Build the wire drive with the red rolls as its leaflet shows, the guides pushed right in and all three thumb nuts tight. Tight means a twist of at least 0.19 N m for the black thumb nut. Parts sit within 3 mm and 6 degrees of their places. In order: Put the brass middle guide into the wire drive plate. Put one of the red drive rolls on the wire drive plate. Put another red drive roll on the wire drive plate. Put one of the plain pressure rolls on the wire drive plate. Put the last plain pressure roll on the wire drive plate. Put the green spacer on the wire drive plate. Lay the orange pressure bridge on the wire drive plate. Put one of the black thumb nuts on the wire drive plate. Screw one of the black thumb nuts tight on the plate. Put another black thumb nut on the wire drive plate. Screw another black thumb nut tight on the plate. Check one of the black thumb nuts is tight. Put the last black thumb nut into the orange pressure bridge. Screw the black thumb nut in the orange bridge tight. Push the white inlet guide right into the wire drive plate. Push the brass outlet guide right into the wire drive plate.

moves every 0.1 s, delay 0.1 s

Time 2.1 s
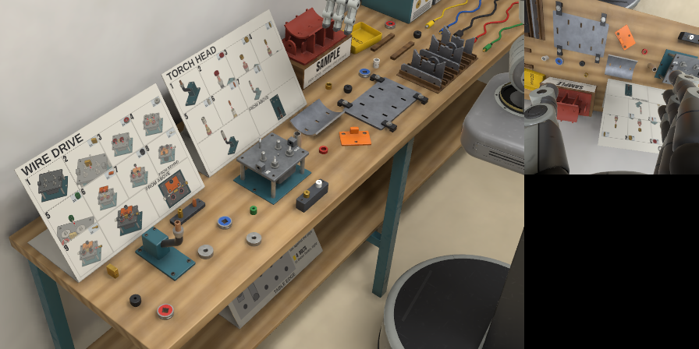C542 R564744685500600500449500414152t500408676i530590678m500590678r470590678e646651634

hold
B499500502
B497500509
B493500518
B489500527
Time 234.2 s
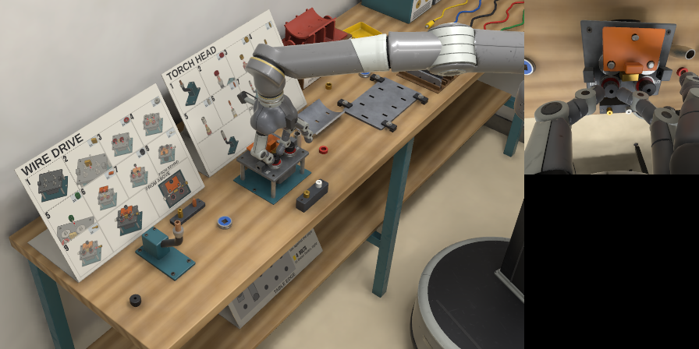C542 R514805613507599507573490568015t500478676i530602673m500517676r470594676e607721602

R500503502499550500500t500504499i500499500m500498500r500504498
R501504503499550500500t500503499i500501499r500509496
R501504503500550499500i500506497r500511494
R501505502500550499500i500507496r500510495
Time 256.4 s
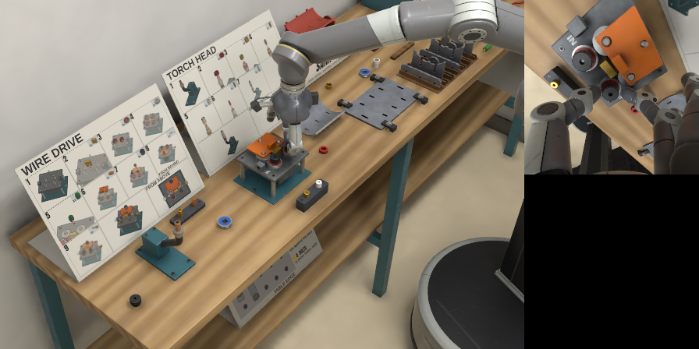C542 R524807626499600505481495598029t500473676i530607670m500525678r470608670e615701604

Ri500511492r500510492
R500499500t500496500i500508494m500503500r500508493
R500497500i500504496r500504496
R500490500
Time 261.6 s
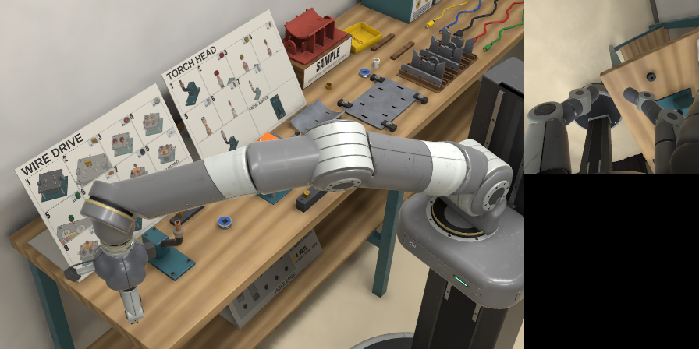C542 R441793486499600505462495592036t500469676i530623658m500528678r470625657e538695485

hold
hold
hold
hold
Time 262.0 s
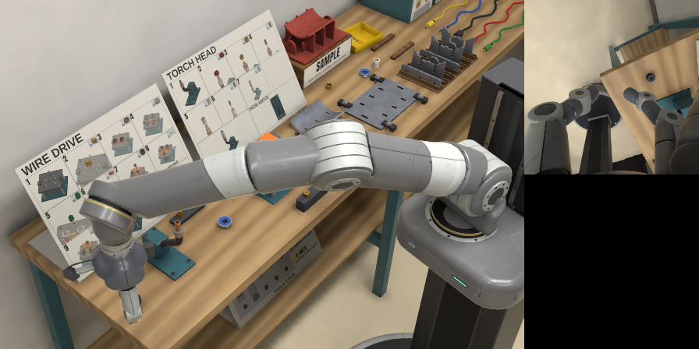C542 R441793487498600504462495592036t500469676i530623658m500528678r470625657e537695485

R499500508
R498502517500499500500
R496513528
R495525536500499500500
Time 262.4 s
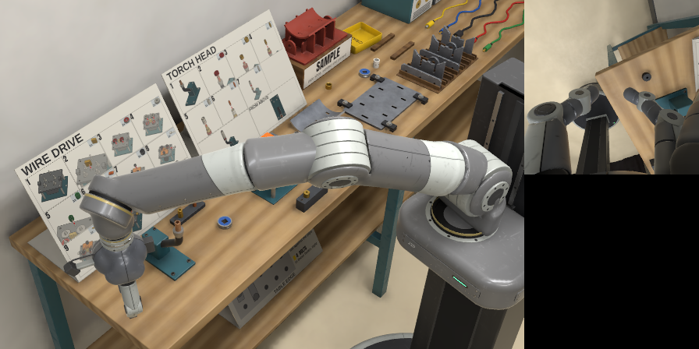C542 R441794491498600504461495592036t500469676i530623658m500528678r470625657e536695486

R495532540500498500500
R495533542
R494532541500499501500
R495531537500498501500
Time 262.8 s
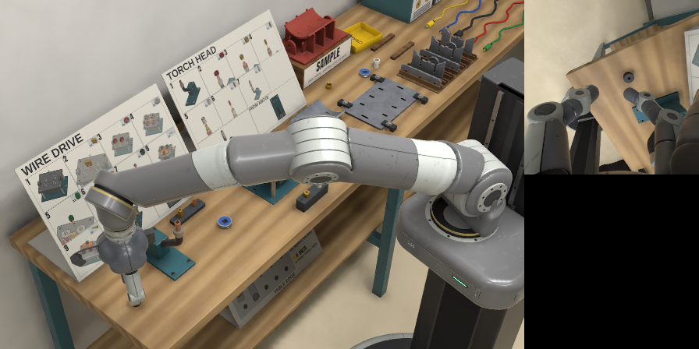C542 R438808509499600505459495591036t500469676i530623658m500528678r470625657e530700493

R497527526
R498523515
R499513506
hold
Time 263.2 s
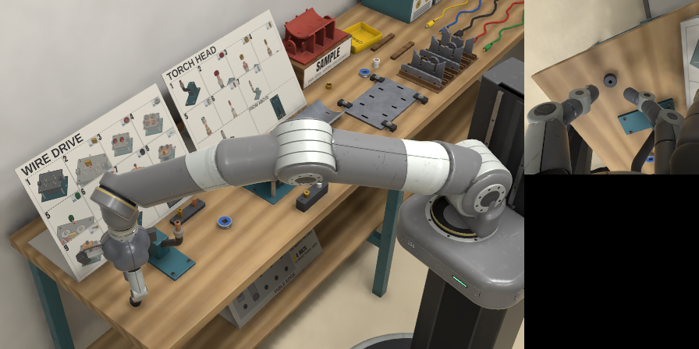C542 R437820519498600504458495591036t500469676i530623658m500528678r470625657e525706499

hold
hold
R500500500
R500507500
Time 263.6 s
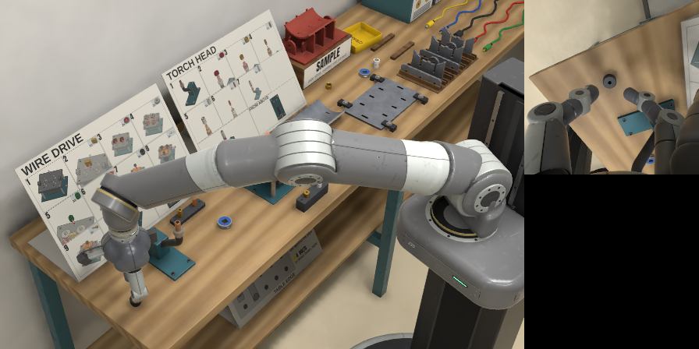C542 R436820519498600504458495591036t500469676i530623658m500528678r470625657e524706499

R500518500
R500524500
R500522500
R501514500
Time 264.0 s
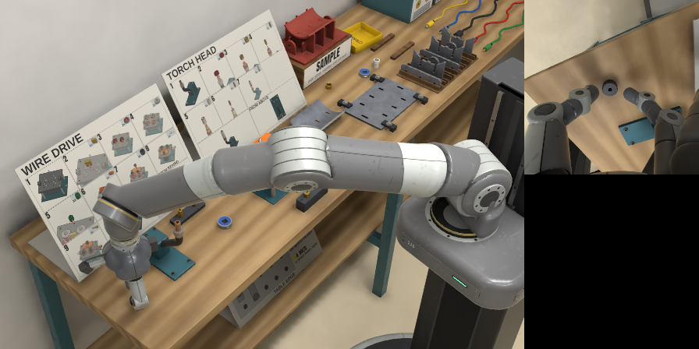C542 R436827519498600505458495591036t500469676i530623658m500528678r470625657e523710499

hold
hold
hold
hold
hold
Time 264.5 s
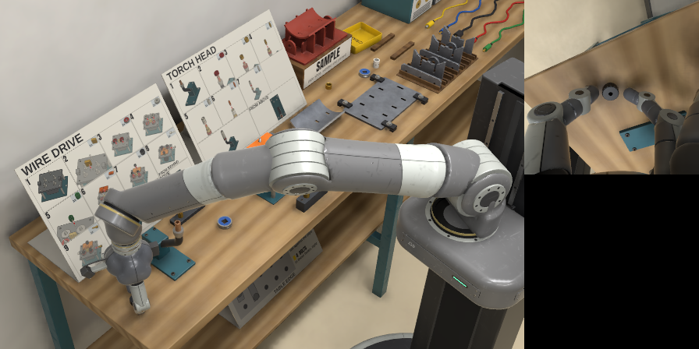C542 R437830519498600504458495591036t500469676i530623658m500528678r470625657e522712499

hold
R499500499
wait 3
Rt500506500m500494500
hold
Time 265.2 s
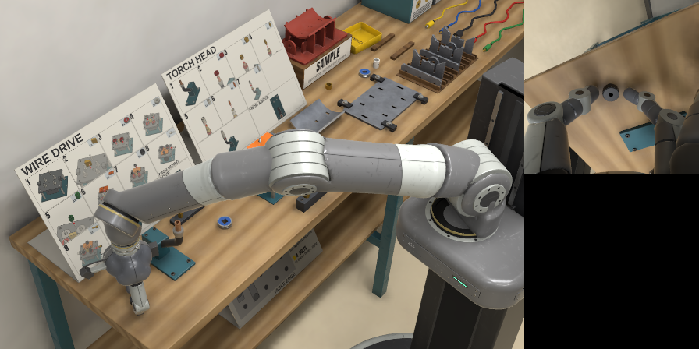C542 R436830519498600505458495591036t500469676i530623658m500528678r470625657e522712499

Rt500506500m500494500
Rt500506500m500494500
Rt500506500m500494500
Rt500501499m500498499
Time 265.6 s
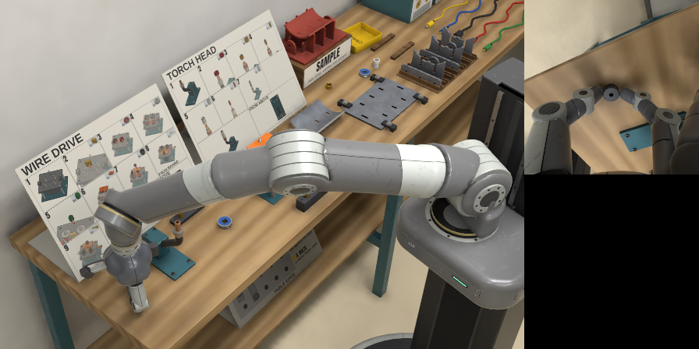C542 R436830519498600504458495591023t500475676i530623658m500522679r470625657e522712499

Rt500504498i500500499m500492497r500499501
Rt500508496i500496503m500486494r500495504
Rt500512496i500493506m500482493r500491508
Ri500493506
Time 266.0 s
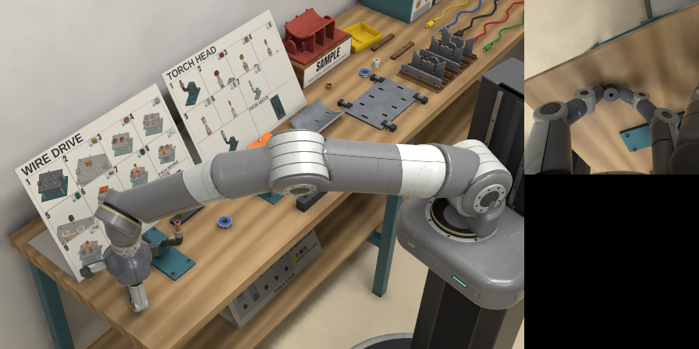C542 R436830519498600505458495591020t500476676i530620661m500520678r470623658e522712499

R501498500i500494504r500492506
R500496500i500495504r500492506
R500494500i500495503r500492506
R500493500i500494504r500492505
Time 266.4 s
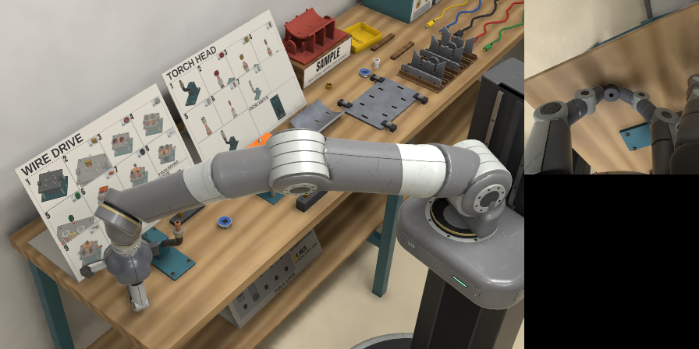C542 R436829519498600504458495591019t500477675i530611668m500520678r470613667e522711499

R500491500r500496503
R500488500i500495503
R500483500i500497501r500498501
R500478500r500500499
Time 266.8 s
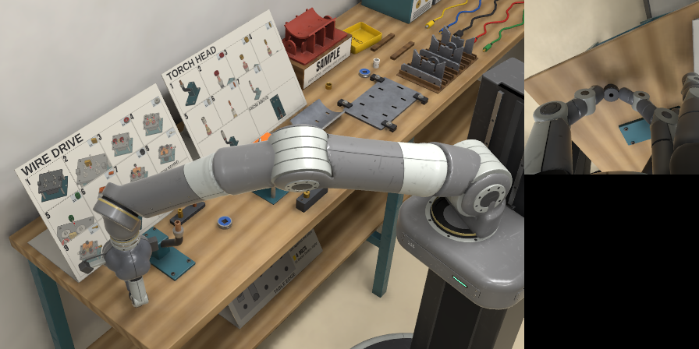C542 R436825519498600505458495591019t500477675i530605672m500520678r470607671e523709499

R501471500i500498501
R503464500i500495502
R506458500
R510454501
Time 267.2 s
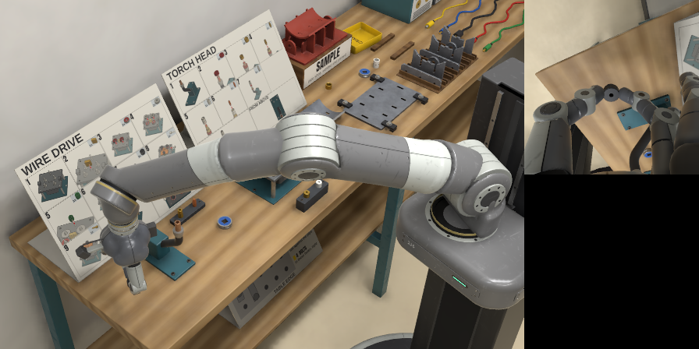C542 R437813519497600504458495591019t500477675i530601673m500520678r470602674e527702499

R514454501i500496502
R517456502
R519457501
R520459501
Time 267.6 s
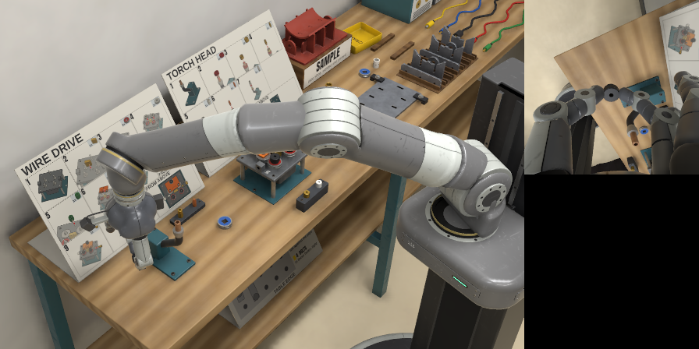C542 R443793520497600504458495591019t500477675i530596676m500520678r470602674e535688499

R518465501
R514472502
R509482501
R504493500
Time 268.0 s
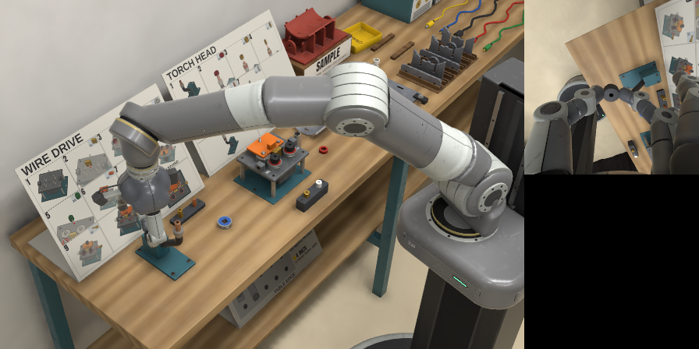C542 R450777520497600504458495591019t500477675i530595677m500520678r470602674e545678500

hold
R500501500
hold
hold
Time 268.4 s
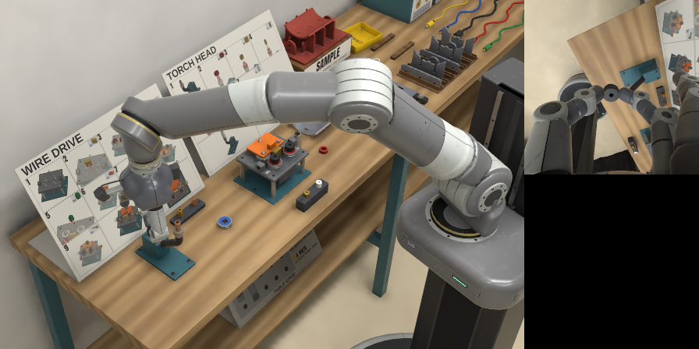C542 R451775520498600505458495591019t500477675i530595677m500520678r470602674e546677500

hold
B495500492
B486500477
R501499503 B477501461
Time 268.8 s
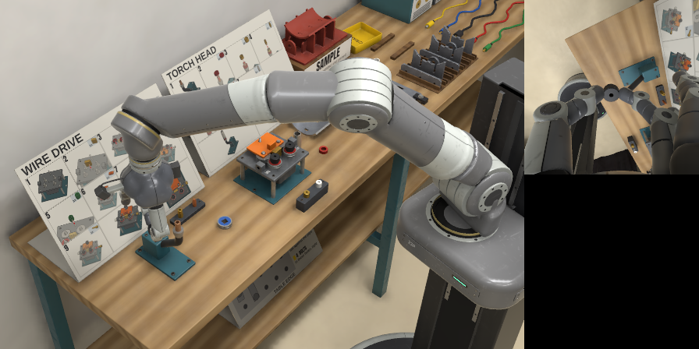C542 R452776524498600505459495591019t500477675i530595677m500520678r470602674e546677501

R501498505 B469501448
B463502440
B460502434
B459503432
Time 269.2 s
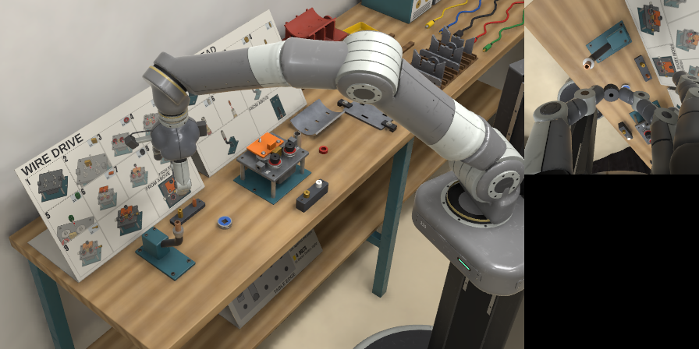C542 R464775561499600505475495597019t500477675i530595677m500520678r470602674e552677520

R501500500 B461502435
B465502443
B471501453
B479501466
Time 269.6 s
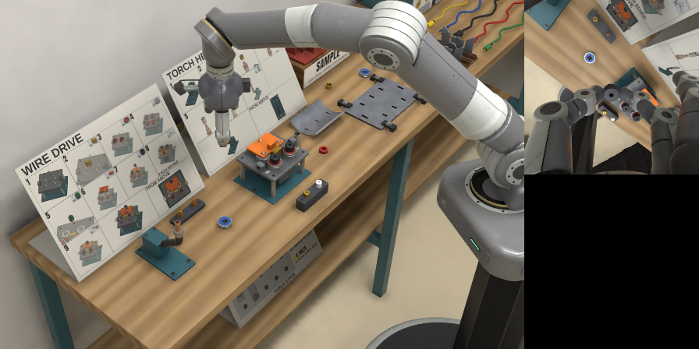C542 R486775600500600505494495600019t500477675i530595677m500520678r470602674e564677544

R498500498 B489501481
R498500497
hold
hold
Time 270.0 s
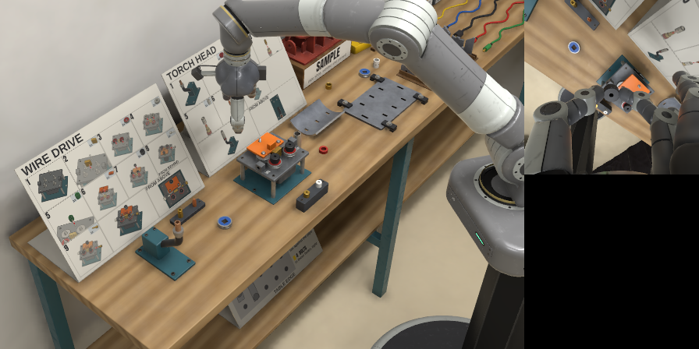C542 R492775608500600505499495600019t500477675i530595677m500520678r470602674e569677551

hold
R504500506
R506503512
R511513520
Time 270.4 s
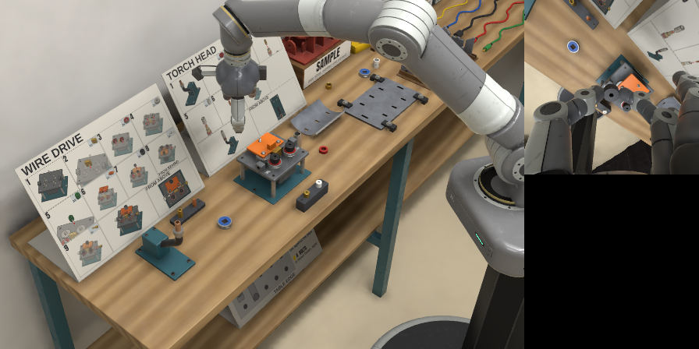C542 R493775610500600505499495600019t500477675i530595677m500520678r470602674e569676551

R515525525
R516531529
R517532530500501500500
R517531529
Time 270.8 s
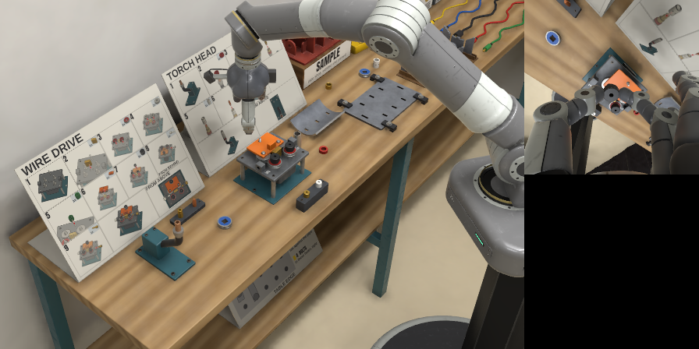C542 R499786622500600505499495600019t500477675i530595677m500520678r470602674e567679556

R515530526
R510526518
R506522510
R502513503
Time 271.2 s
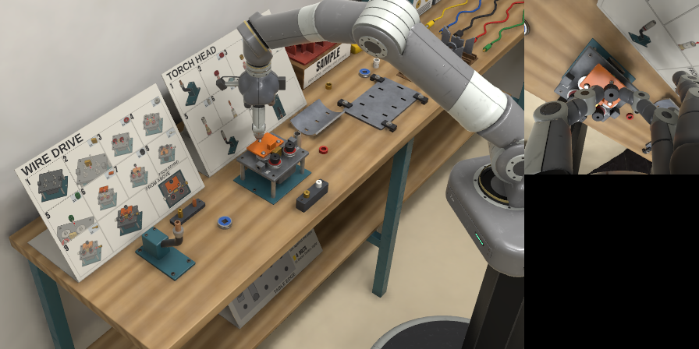C542 R504799631500600504500496600019t500477675i530595677m500520678r470602674e564684564

R501504501
hold
hold
R499500499
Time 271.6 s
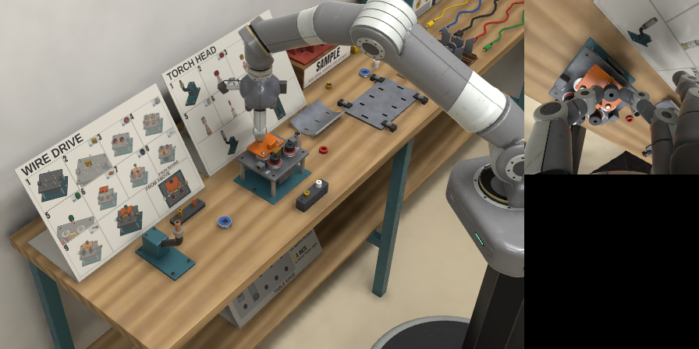C542 R505801632500600505500495600019t500477675i530595677m500520678r470602674e563685565

R499502498
R500506499
R500509500
R500507500
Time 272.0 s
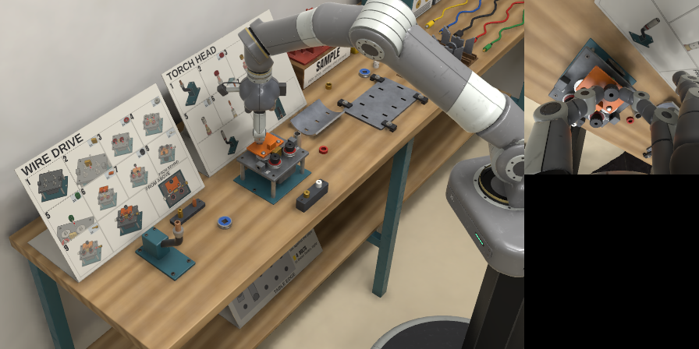C542 R505803632500600505500495600019t500477675i530595677m500520678r470602674e563685564

hold
hold
hold
R500500500500522500500
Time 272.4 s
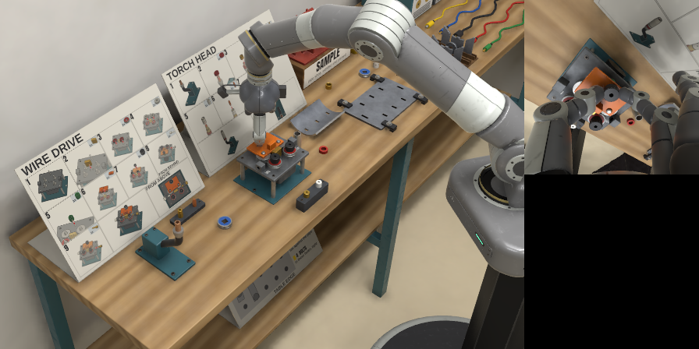C542 R505804632500600505500495600019t500477676i530595677m500520678r470602674e562686565

R500500500500544500500
R500500500500550500500
R500500501500551500500
R500500501500551500500
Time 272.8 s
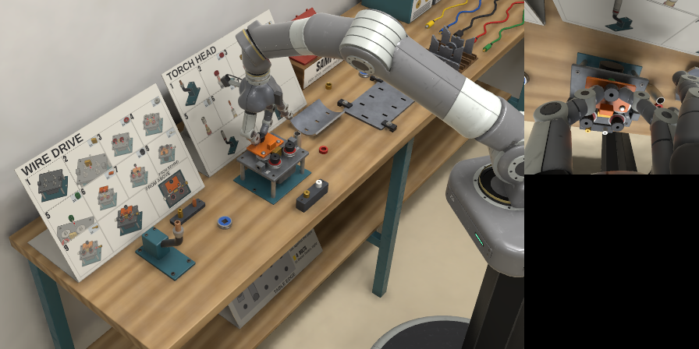C542 R505804632503600504558495581019t500477676i530595677m500520678r470602674e559690560

R500500500501550500500
R500500500501550500500
R500500501500547500500
R500500501500529500500
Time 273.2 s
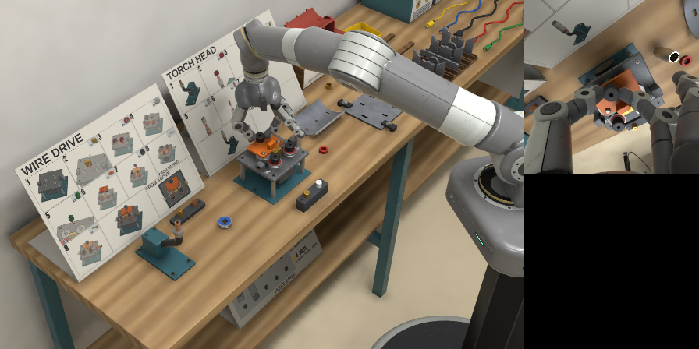C542 R505804632505600501598495517019t500477676i530595677m500520678r470602674e553698555

R500500500500509500500
hold
hold
R500499500t500505498m500491497r500503498
R500498500500497500500t500499500m500499500r500501500
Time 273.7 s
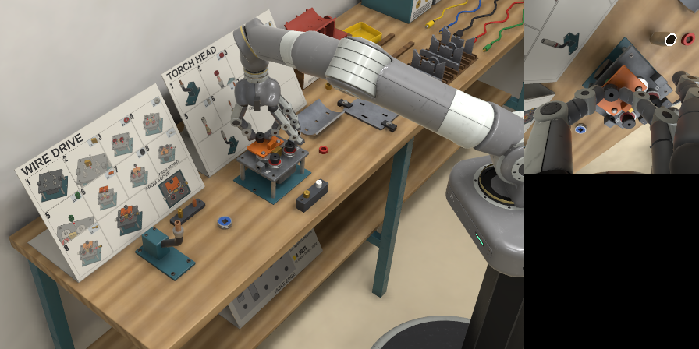C542 R505804632505600500600495500019t500477676i530595677m500520678r470602674e552701554

R500494500501482497500t500498500m500501500
R500491499501465495500t500497500m500502500
R500493499501458496500t500498500m500503500
R501498499500457498500i500502499m500503500
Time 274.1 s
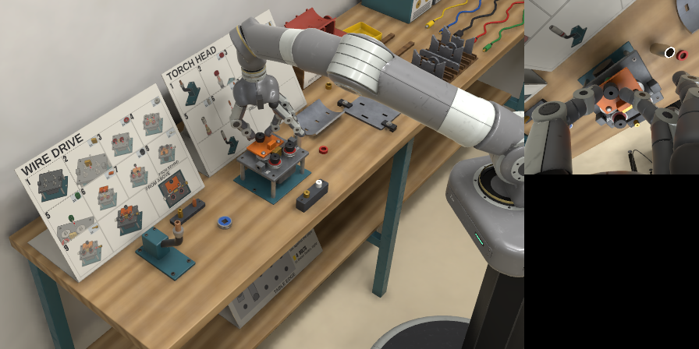C542 R505802632508600503596491528023t500475676i530595677m500521678r470602674e553698555

R501500499500457499500i500516492m500503500r500512492
R500500500500458500500i500520488
R500500500500458500500i500521486r500517487
R500501500500458500500i500515488r500513490
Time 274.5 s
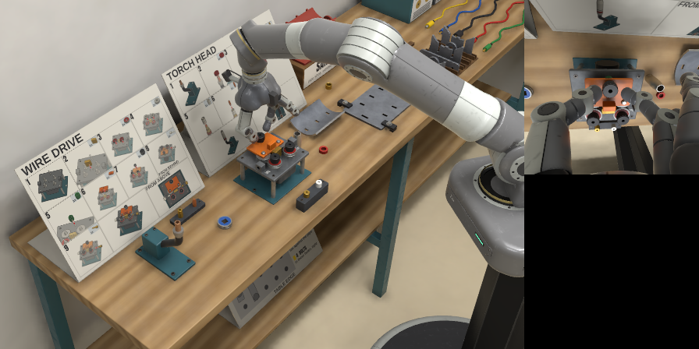C542 R505802632506599509558489581028t500474676i530607670m500525678r470610669e558691557

R501503499500457500500t500499500i500511491r500510492
R501503499500460500500i500507495r500506495
R500501500500476501500
Rr500501499
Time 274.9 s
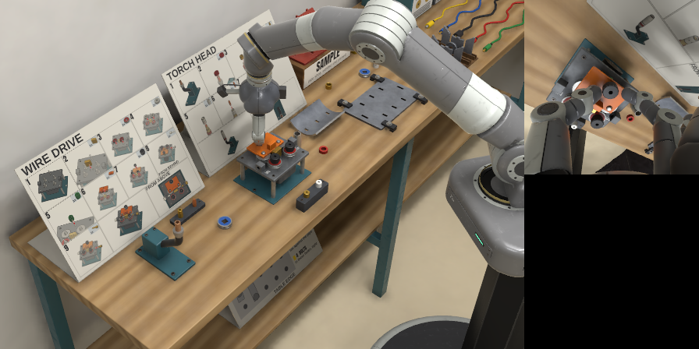C542 R505803632500599511497489599028t500473676i530623658m500525678r470623658e563684562

hold
hold
Rr500502498
Rr500502498
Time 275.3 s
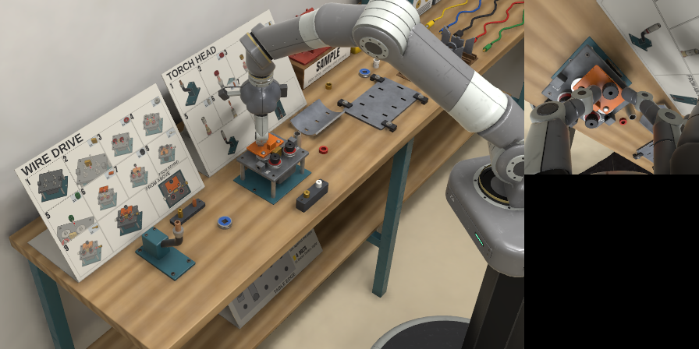C542 R505803632499599511491489599029t500473676i530624657m500525678r470623659e564683563

R501500500
hold
Rr500503497
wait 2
R500500500500501500500t500505500m500494500r500502498
R500501500500505500500
R500501500500522500500t500505500
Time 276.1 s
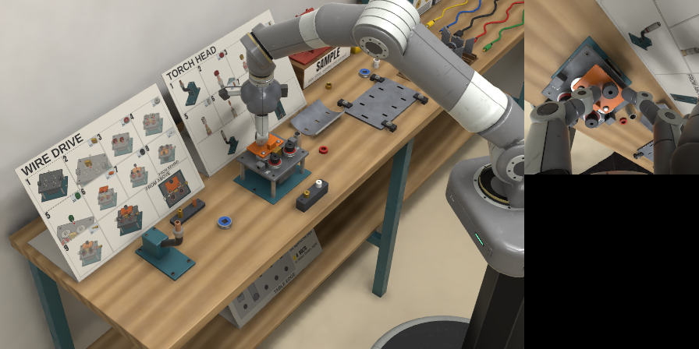C542 R505803632499599511492489599027t500473676i530624657m500524678r470622659e564683563

R500500501500539500500t500499500m500494500
R499500501500546500500t500503499m500496499
R499501501500548500500t500507497i500496503m500491496r500500499
R499501500500548500500t500512496i500493506m500487494r500496504
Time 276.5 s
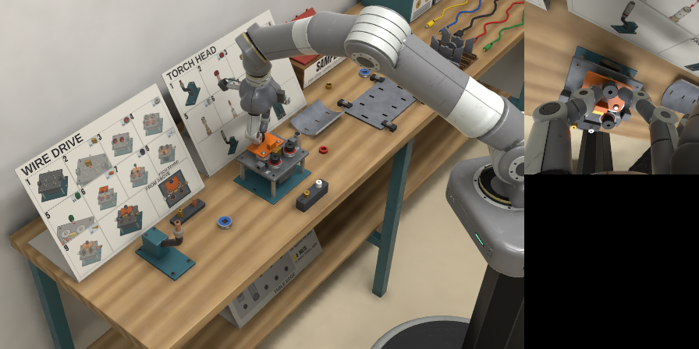C542 R505803632504599510541490591021t500474676i530624657m500519679r470621660e559689558

R499500500500547500500i500493506m500487494r500493506
R500500501500547500500i500492506m500487495r500493505
R500500501500547500500i500492506m500486495r500493505
R500500501500547500500i500492506r500493505
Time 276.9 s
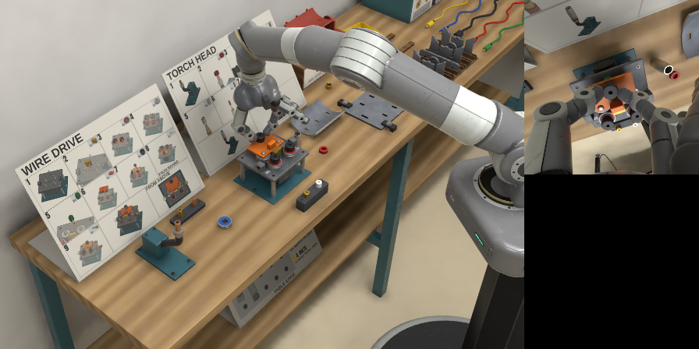C542 R505803632509599504591490539019t500476676i530617664m500518678r470615666e553698555

R500500501500547500500i500492505r500493505
R501500501500547500500i500492505
R501500501499547500500r500498501
R501500501499547500500i500493504r500501499e492519498
